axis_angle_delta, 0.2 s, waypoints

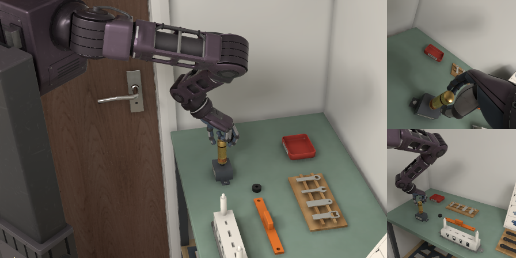R 401 -254 979, 0 1 -100, 55 -84 -1, 32, tips 12 17 105, 20 62 106, 5 62 105, -8 34 55, -18 33 50. Base. Camera -754 -1163 2041, 62 54 -57, 64 -77 -4

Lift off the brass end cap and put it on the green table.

position: 0.2 0.0 0.2; rotation: -0.02 0.01 -1.00 22.3; gripper: 2.1; thumb: 0.0 0.6 0.0; index: 0.0 -0.7 0.0; middle: 0.0 -0.5 0.0; ring: 0.0 0.0 0.0; little: 0.0 0.0 0.0
base: 0.0 0.0 0.0
